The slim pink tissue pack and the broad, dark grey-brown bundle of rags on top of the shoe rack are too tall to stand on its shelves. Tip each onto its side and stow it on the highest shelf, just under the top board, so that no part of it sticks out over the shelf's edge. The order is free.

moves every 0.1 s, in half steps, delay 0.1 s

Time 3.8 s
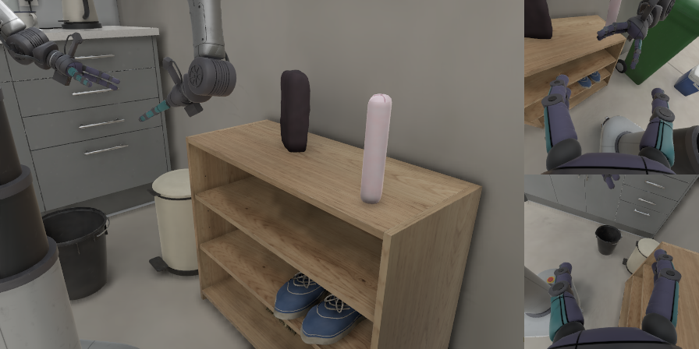C523 R448544441433541562557475578083t500450596i508549597m492549597e468473431 L416534452588542478484481403083t500550596i508451597m492451597e345471455

hold
R501500502500502500500
R504504511502508499500
R511510526506520498500
R521514539510532497500
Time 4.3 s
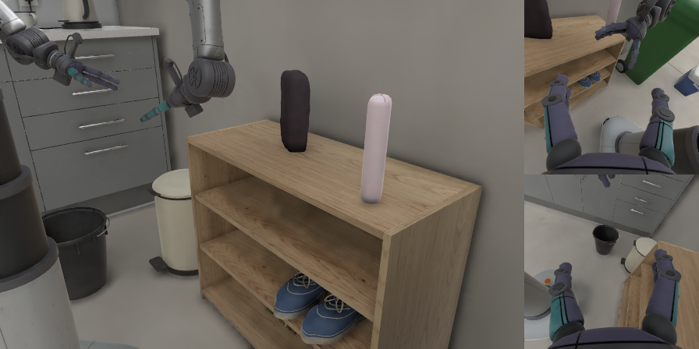C523 R448544443436541565560474575083t500450596i508549597m492549597e468474430 L416534452588542478484481403083t500550596i508451597m492451597e345471455

R536518551509546495500
R551520559511560494500
R572518561511574496500
R597516553512586498500
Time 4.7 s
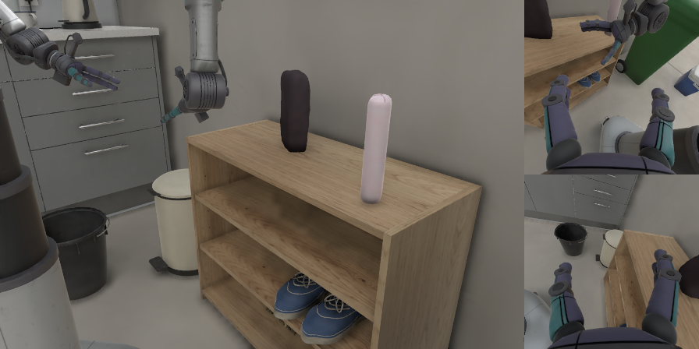C523 R458549456468536588583466544083t500450596i508549597m492549597e470477427 L416534452588542478484481403083t500550596i508451597m492451597e345471455

R619512535511596501500
R638510510512606505500
R649508479511612507500
R648508445512614511500e515520463
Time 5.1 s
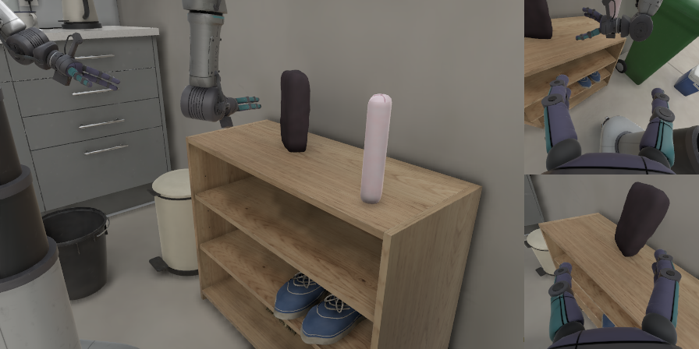C523 R487551461538529588590467472083t500450596i508549597m492549597e471483421 L416534452588542478484481403083t500550596i508451597m492451597e345471455

R640506419514612512500e515518462
R622506397515610514500e512514467
R600506387518604515500e511510469
R575506387519594513500
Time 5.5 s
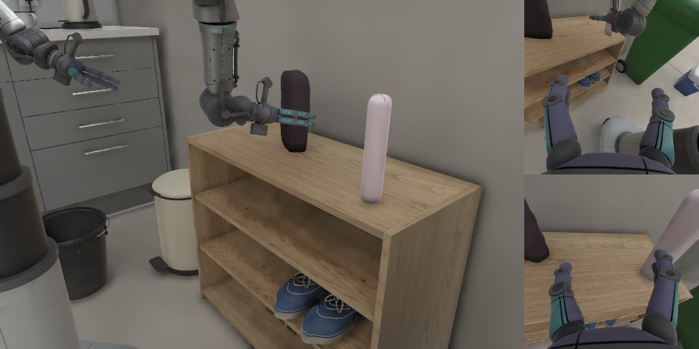C523 R517553441590529534540481410083t500450596i508549597m492549597e475486413 L416534452588542478484481403083t500550596i508451597m492451597e345471455

R553506397518582511500
R535504413518568509500
R522504432515552508500
R512502452512536505500
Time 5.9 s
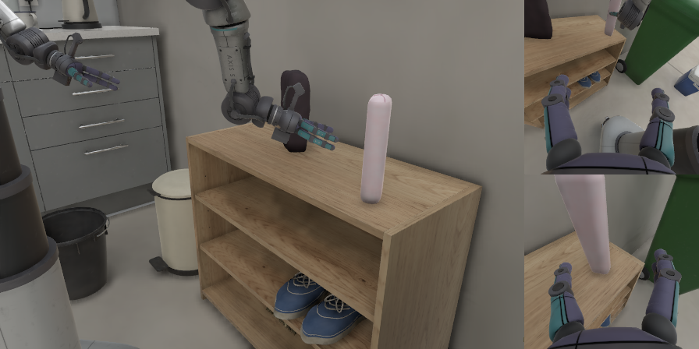C523 R528554419592535484484496401083t500450596i508549597m492549597e476488408 L416534452588542478484481403083t500550596i508451597m492451597e345471455

R504502473507520502500
R501500491
hold
R500498500500500500500
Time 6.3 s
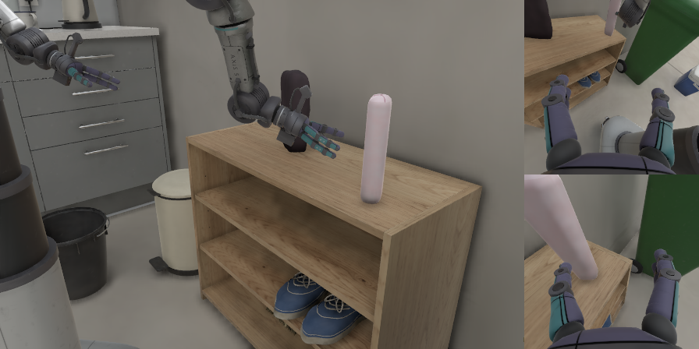C523 R529555414589537473471500404083t500450596i508549597m492549597e477488407 L416534452588542478484481403083t500550596i508451597m492451597e345471455

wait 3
L500504500
Re511500496 L500508500e498508501
L499510498e498510501
R501498502e516498497 L500510500e498512501
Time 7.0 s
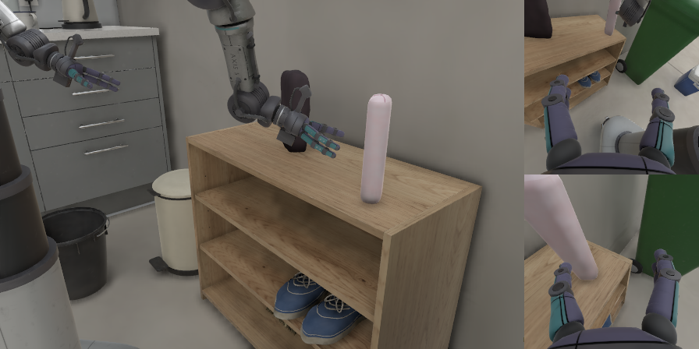C523 R529554414589537473471500404083t500450596i508549597m492549597e478488406 L416535452588542478484481403083t500550596i508451597m492451597e345472455

Re516498497 L500514500e498514501
Re517498494 L500518500e500518500
Re519498494 L500520500e500520500
Re519498494 L500522500e500522500
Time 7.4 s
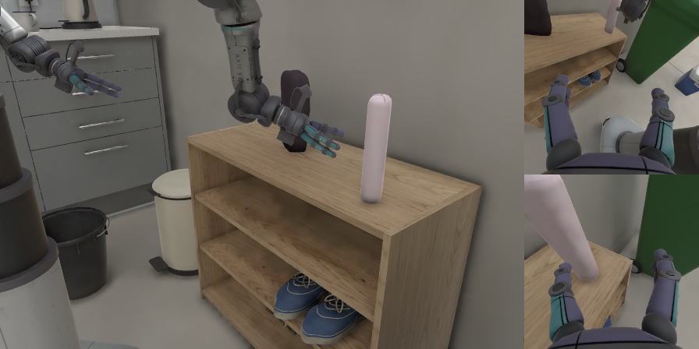C523 R529554414589537473471500404083t500450596i508549597m492549597e482487405 L416538452588542478484482403083t500550596i508451597m492451597e345475455

Re518500492 L499524498e498524501
Re518500490 L499526498e498526501
Re520502489 L500528500e500530500
Re519504487 L500532500e500532500
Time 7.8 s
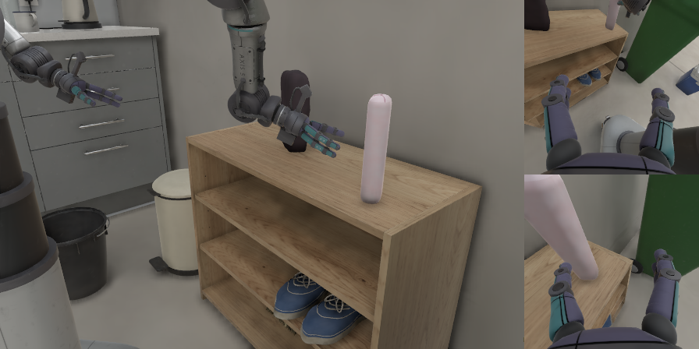C523 R529554414589537473471500404083t500450596i508549597m492549597e486487404 L416544451588542478484481403083t500550596i508451597m492451597e345481455

Re518504486 L500534500e500534500
Re518506484 L500534500e500536500
Re515508482 L500536500e500536500
R500498500e515510480 L500538500e500538500
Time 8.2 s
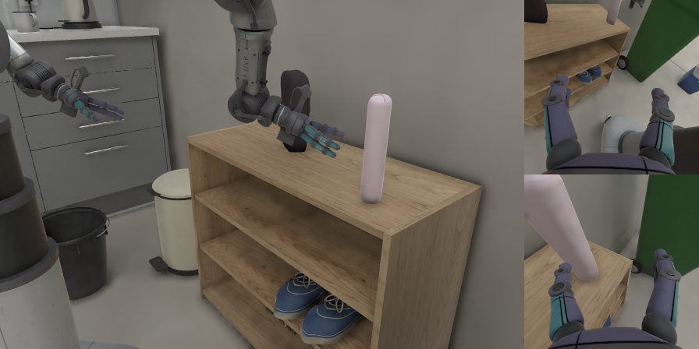C523 R529554414589538473471500404083t500450596i508549597m492549597e490488401 L416551452588542478484481403083t500550596i508451597m492451597e345489455

Re514512479 L500540500e500540500
Re513514477 L498542501e500542500
Re511514475 L497542499e500542500
Re509516476 L499542498e499544498
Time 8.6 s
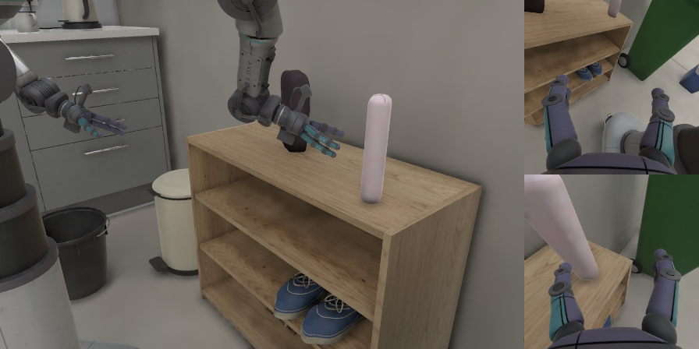C523 R529554414589538473471500404083t500450596i508549597m492549597e493491396 L416560452588542478484481403083t500550596i508451597m492451597e345498455

Re507516477 L500544500e501544497
Re507518477 L500546500e504544499
Re506522473 L500544500e502544499
Re504524473 L500544500e502544499
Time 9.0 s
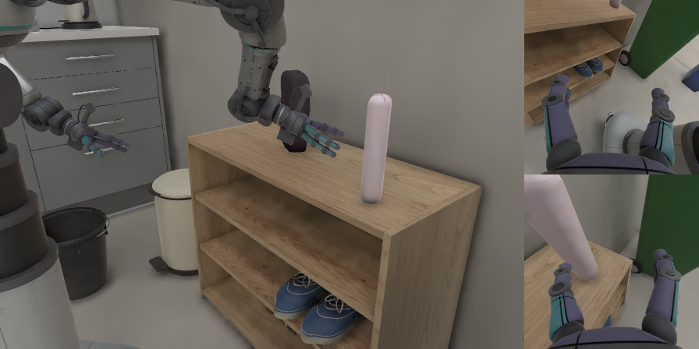C523 R529554414589538473471500404083t500450596i508549597m492549597e495495391 L416571451588542478484481403083t500550596i508451597m492451597e346507454

R499498498e502524474 L500544500e502544499
Re502526474 L500542500e500542500
Re500528475 L500540500e498542501
Re501528477 L500540500e500542500
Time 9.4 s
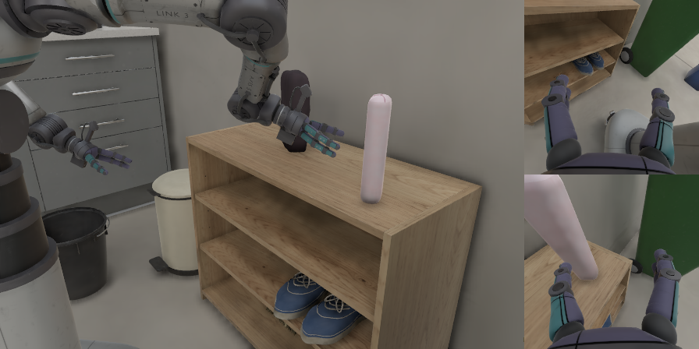C523 R529554414589538473471500404083t500450596i508549597m492549597e495500385 L416580452588542478484481403083t500550596i508451597m492451597e346517454

Re499528477 L500538500e500540500
Re500530479 L500538500e500538500
Re498530480 L500538500e500538500
Re498530482 L500538500e500538500
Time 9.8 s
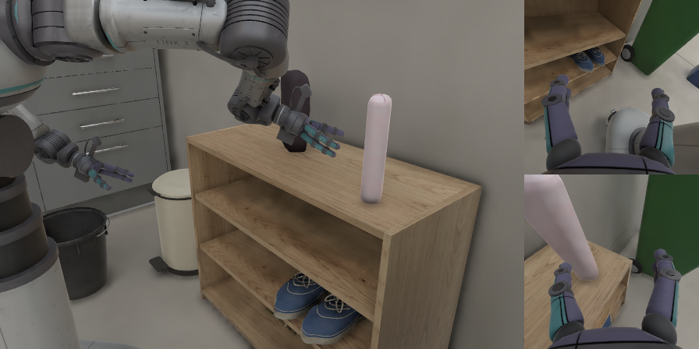C523 R529554414589538473471500404083t500450596i508549597m492549597e495507380 L416589452588542478484481403083t500550596i508451597m492451597e346526454

Re498532482 L500538500e500540500
Re497534484 L500538500e500540500
R500500500e497534484 L500538500e500538500
Re498534486 L500538500e498538501
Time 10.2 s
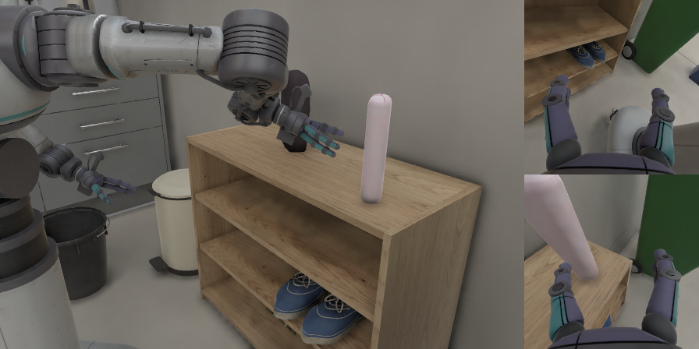C523 R529554414589538473471500404083t500450596i508549597m492549597e494514375 L416598452588542478484482403083t500550596i508451597m492451597e346535454

Re498536486 L499534498e497536503
Re498538486 L497532499e495534504
Re497534490 L498530501e496532501
Re498528492 L500528500e500530500
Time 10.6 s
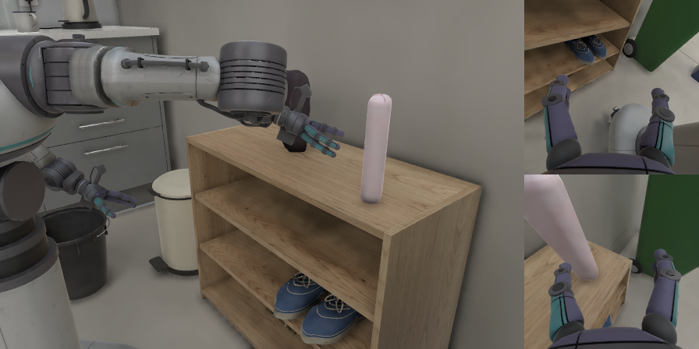C523 R529554414589538473471500404083t500450596i508549597m492549597e494522372 L416606451588542478484481403083t500550596i508451597m492451597e345543455

Re498524494 L500526500e502526499
R500502500e499524496 L500524500e500524500
Re499520496 L500522500e500524500
Re499518496 L500520500e500520500
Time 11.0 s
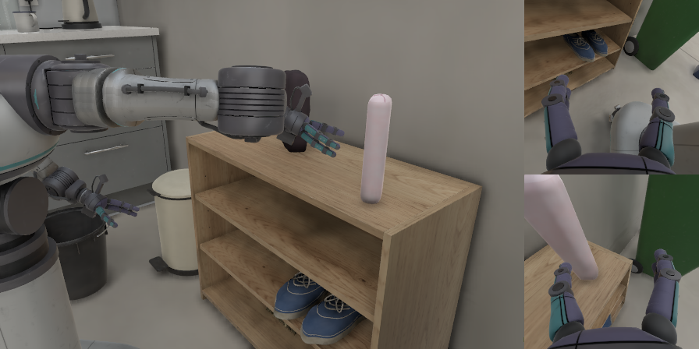C523 R529554414589538473471500404083t500450596i508549597m492549597e493528371 L416612452588542478484482403083t500550596i508451597m492451597e345549455

Re499516498 L500516500e500516500
L500514500e500514500
L500510500e500512500
L500508500
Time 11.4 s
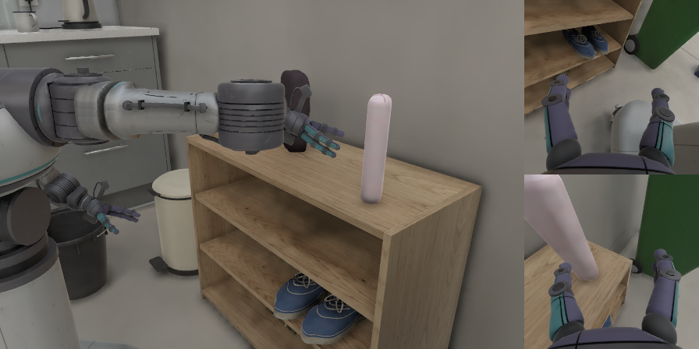C523 R529554414589538473471500404083t500450596i508549597m492549597e493531370 L416615452588542478484481403083t500550596i508451597m492451597e345553455

L500506500
hold
hold
R513508513502498499500t500501500i500499500m500499500
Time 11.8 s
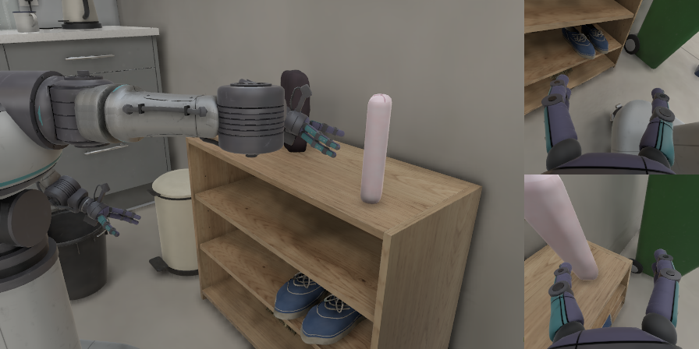C523 R529554414589537473471500404083t500450596i508549597m492549597e493532370 L416617452588542478484481403083t500550596i508451597m492451597e345554455

R524514530503496501500t500503501i500497501m500497501
R522512556t500511504i500492503m500492503
R513506573500502500500t500503501i500498501m500498501
R498496566t500508502i500494502m500494502
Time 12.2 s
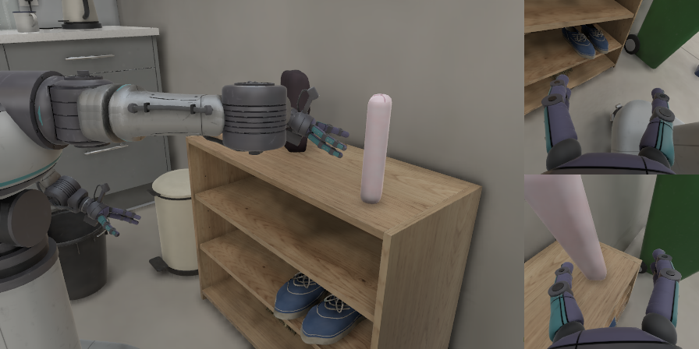C523 R533556421589538475473501404082t500453597i508547598m492547598e495533376 L416617452588542478484482403083t500550596i508451597m492451597e345554455

R487486544497504499500t500512502i500491502m500491502
R490488520t500514502i500489502m500489502
Rt500492497i500506497m500506497
hold
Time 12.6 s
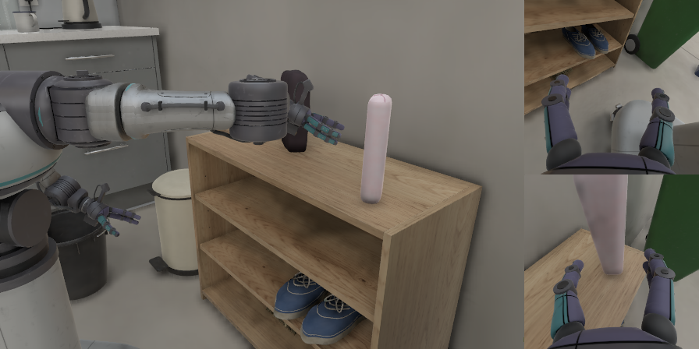C523 R532555431589537472470500405061t500465600i508538600m492538600e495533388 L416617452588542478484481403083t500550596i508451597m492451597e345554455

R500500500
R502500499t500496498i500503498m500503498
R518506498500504500500
R534514495500508500500i500498500m500498500
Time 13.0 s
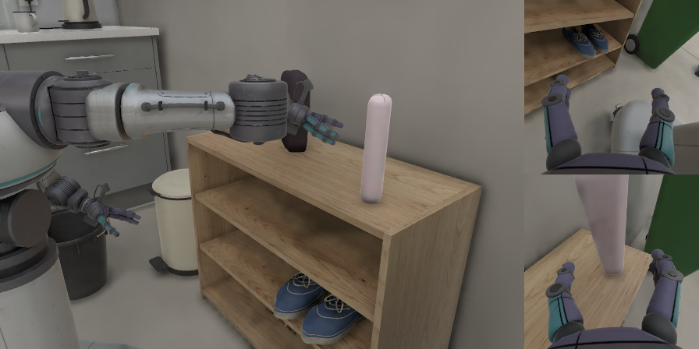C523 R532555431589537472470500405082t500453596i508546597m492546597e495533388 L416617452588542478484481403083t500550596i508451597m492451597e345554455

R547520491500508500500
R554522486500506500500
R553520483
R547518483
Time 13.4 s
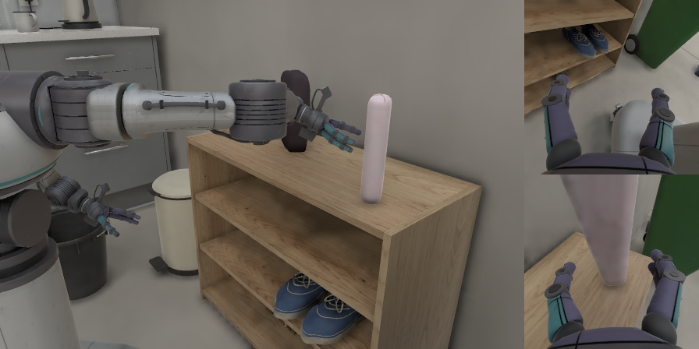C523 R542559429587537467465500406079t500454596i508545597m492545597e495534389 L416617452588542478484481403083t500550596i508451597m492451597e345554455

R534514487
R520510491
R510504497
R502500499
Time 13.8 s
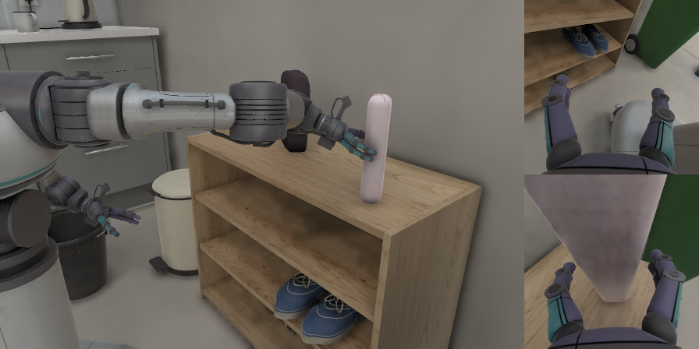C523 R549562426587537467465500406079t500454596i508545597m492545597e495534389 L416617452588542478484481403083t500550596i508451597m492451597e345554455

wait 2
Rt500501500i500498500m500498500
Rt500504500i500495500m500495500
Rt500504500i500495500m500495500
Rt500504500i500495500m500495500
Rt500503500i500495500m500495500
Rt500503500i500495500m500495500
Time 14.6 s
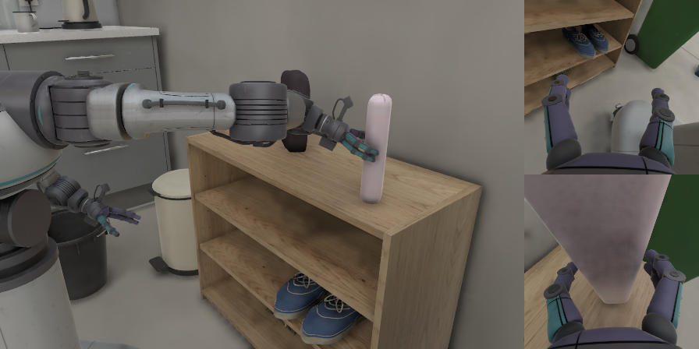C523 R550562426587537467465500406069t500459596i508539597m492539597e495534389 L416617452588542478484481403083t500550596i508451597m492451597e345554455

Ri500495500m500495500
Rt500503500i500495500m500495500
Rt500503500i500495500m500495500
Rt500503500i500495500m500495500
Rt500504500i500495500m500495500
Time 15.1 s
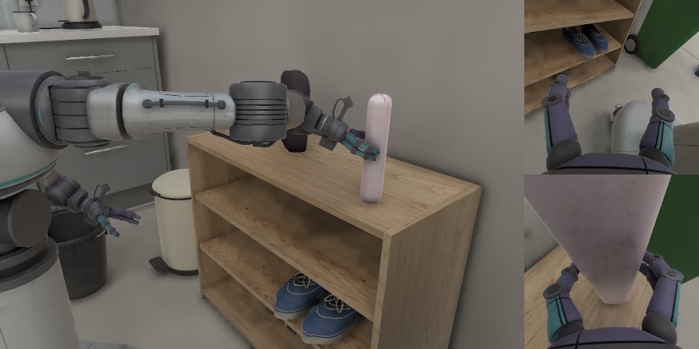C523 R550562426587537467465500406059t500462596i508533597m492533597e495534389 L416617452588542478484481403083t500550596i508451597m492451597e345554455

Rt500504500i500495500m500495500
Rt500504500i500495500m500495500
Rt500501500i500499500m500499500
Rt500508500i500495500m500495500
Rt500515499i500490499m500490499
Rt500519498i500486498m500486498
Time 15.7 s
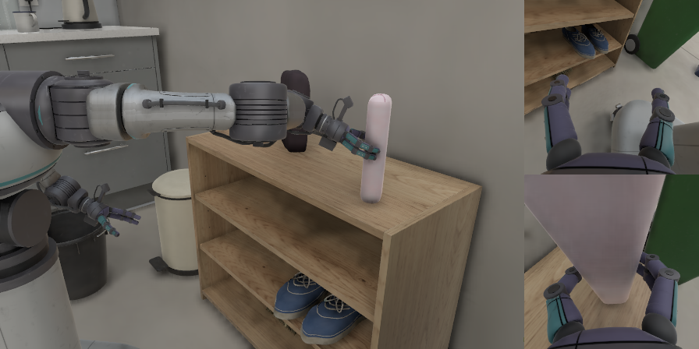C523 R550562426587537467465500406051t500466596i508528597m492529597e495534389 L416617452588542478484481403083t500550596i508451597m492451597e345554455

Ri500486498m500486498
Rt500518497i500484497m500484497
Rt500518497m500484497
hold
R499498498m500486498
R495488497
R488476495
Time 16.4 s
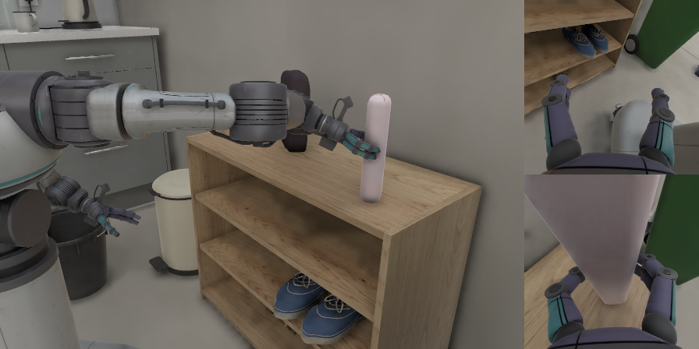C523 R550562426587537467465500406043t500470596i508525596m492525596e495534388 L416617452588542478484481403083t500550596i508451597m492451597e345554455

R484472495
R485474494
R491482499
R497494499500502500500
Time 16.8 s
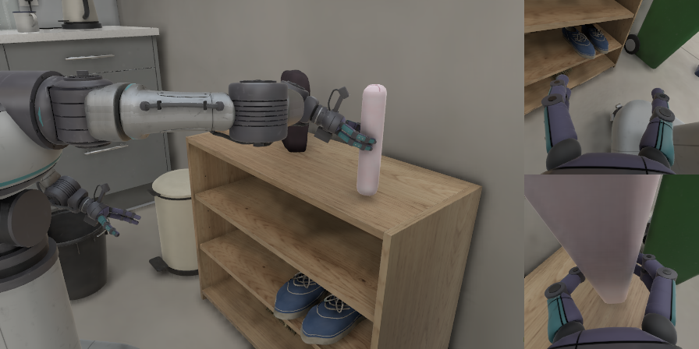C523 R547557425587537467465500406043t500470596i508524596m492524597e495533386 L416617452588542478484481403083t500550596i508451597m492451597e345554455

hold
R500500500
R497498499500498500500
R489496493494494502500
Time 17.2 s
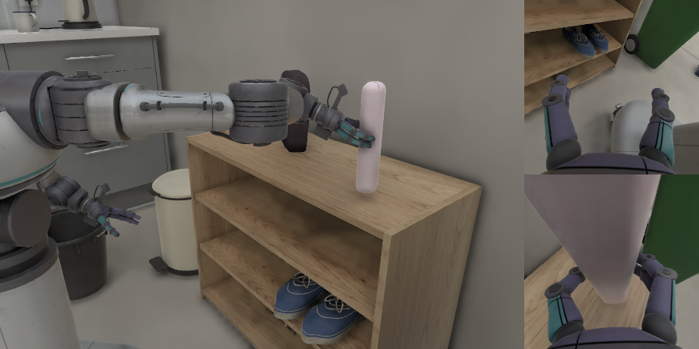C523 R547556425587537467464500407043t500470596i508524596m492524597e495533386 L416617452588542478484481403083t500550596i508451597m492451597e345554455

R478492484484490503500
R467488475476484504500
R458488469472480505500
R457494470470480505500
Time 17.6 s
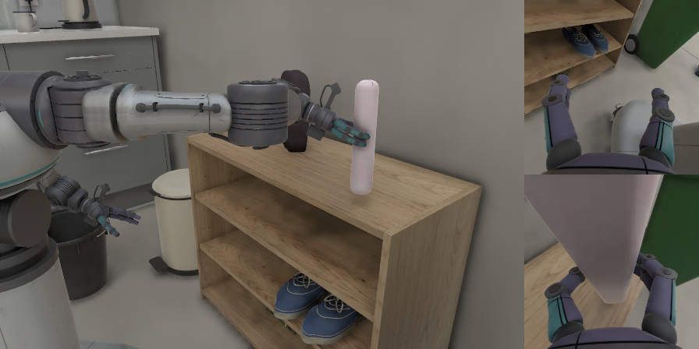C523 R542555422588536470472489405043t500470596i508524596m492524597e495533380 L416617452588542478484481403083t500550596i508451597m492451597e345554455

R457500470470480505500
R459508471470480505500
R460514473468478506500
R461524477468478506500
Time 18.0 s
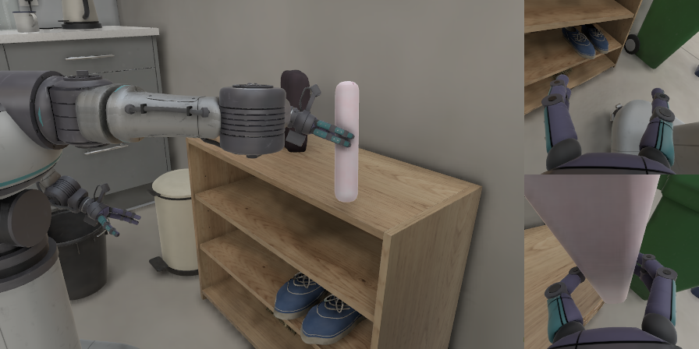C523 R533555415591533476488466407043t500470596i508524596m492524597e493532371 L416617452588542478484481403083t500550596i508451597m492451597e345554455

R464532480470480504500
R467540483470480504500
R468546485470478504500
R471550488470478505500e499490503
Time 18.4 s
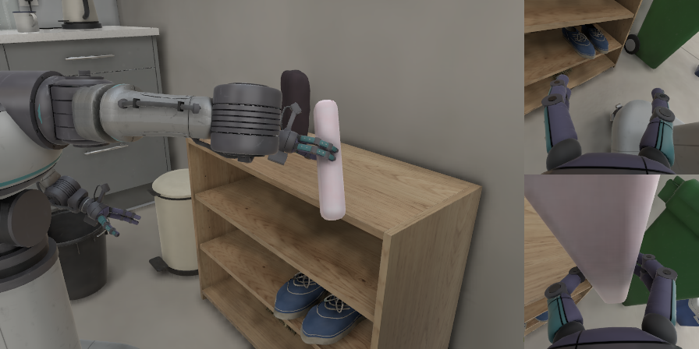C523 R525562411593532484504445417043t500470596i508524596m492524597e492531366 L416617452588542478484481403083t500550596i508451597m492451597e345554455

R476554491470478505500
R477558495470478505500
R477558495472476505500
R481558494472476503500 L499500498
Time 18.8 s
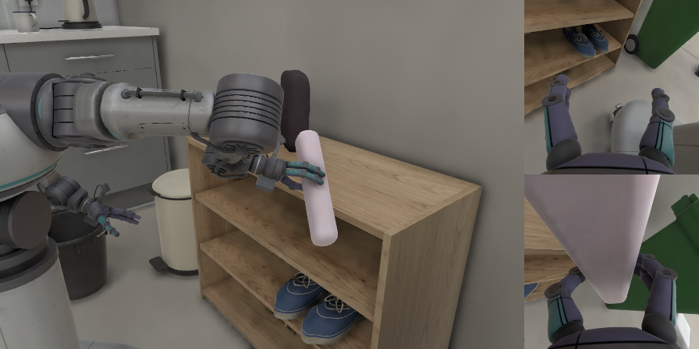C523 R519574409594533492520428434043t500470596i508524596m492524597e492531367 L416617452588542478484482403083t500550596i508451597m492451597e345554455

R482560495470476505500
R485562499470478505500
R487560500472478505500
R490558501472476505500
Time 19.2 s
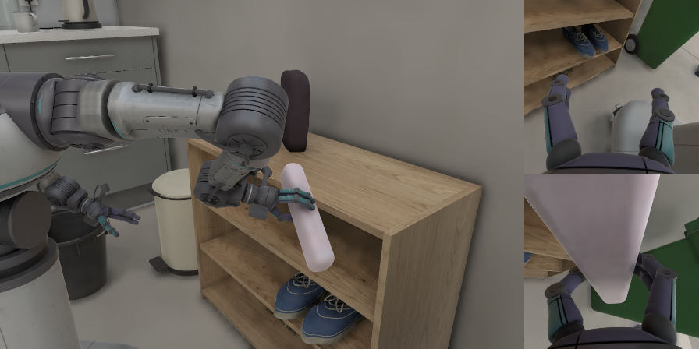C523 R515588408594535502533416456043t500470596i508524596m492524597e494533373 L416617452588542478484481403083t500550596i508451597m492451597e345554455

R493558504472476505500
R501556508470476505500
R509554514470478505500
R523552524470480505500
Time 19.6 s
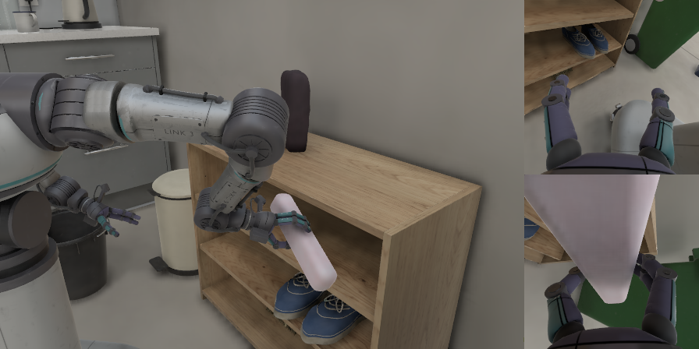C523 R514601409591540511542411483043t500470596i508524596m492524597e495538380 L416617452588542478484481403083t500550596i508451597m492451597e345554455

R535548535469480508500
R546542544470480510500
R556538549469480508500
R566536554469480508500
